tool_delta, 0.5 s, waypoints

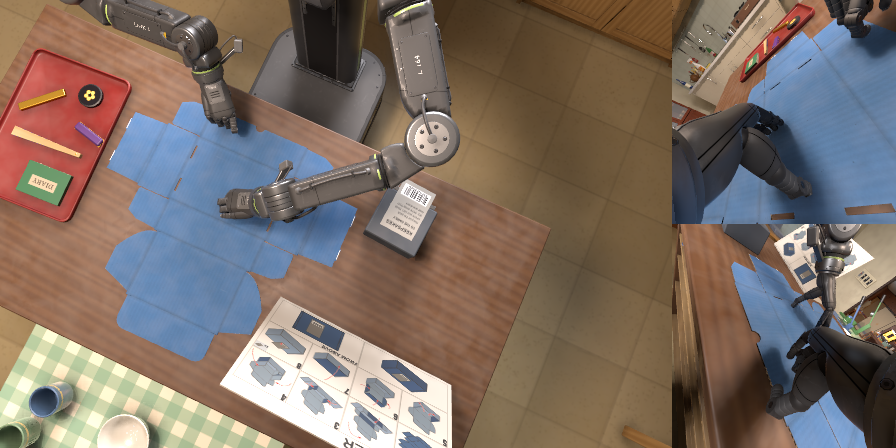R -233 1030 379, 3 100 -9, 26 -9 -96, 25, tips 13 13 90, 13 66 91, 5 36 62, -8 34 55, -18 32 50. L -195 1034 180, -3 100 -1, 99 2 -12, 81, tips 13 8 103, 18 -89 104, 4 -90 105, -11 -90 102, -24 -88 86. Base. Camera 1047, 1 99 13, 100 -1 0

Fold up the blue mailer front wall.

R512509521499499508503t500499500i500503501m500501500r500500500l500500500 L501503509498501500490t501499500i500500500m500511502l500500500 B500499500
